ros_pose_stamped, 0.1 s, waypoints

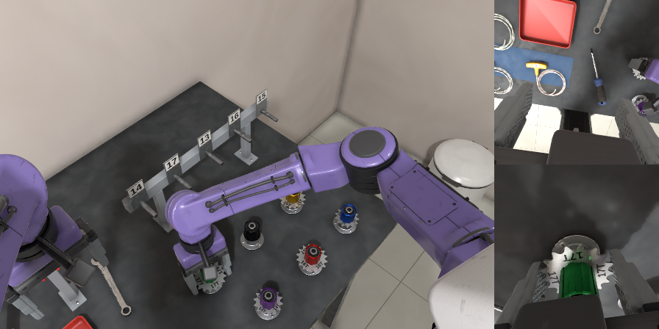R 503 -109 829, -20 5 -98, -25 -97 0, 72. L 529 106 1129, 0 0 -100, 0 -100 0, 94. Camera 172 101 1686, 44 -45 -78, -72 -69 -1
right_pose: {position: {x: 0.5028, y: -0.1093, z: 0.8294}, orientation: {x: -0.987, y: 0.123, z: 0.102, w: 0.012}}
right_gripper: {position: 0.0715}
left_pose: {position: {x: 0.5290, y: 0.1062, z: 1.1290}, orientation: {x: -1.000, y: 0.000, z: 0.000, w: 0.000}}
left_gripper: {position: 0.0940}

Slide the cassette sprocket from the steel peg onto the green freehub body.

right_pose: {position: {x: 0.5020, y: -0.1091, z: 0.8276}, orientation: {x: -0.986, y: 0.130, z: 0.102, w: 0.013}}
right_gripper: {position: 0.0935}
left_pose: {position: {x: 0.5290, y: 0.1064, z: 1.1291}, orientation: {x: -1.000, y: 0.000, z: 0.000, w: 0.000}}
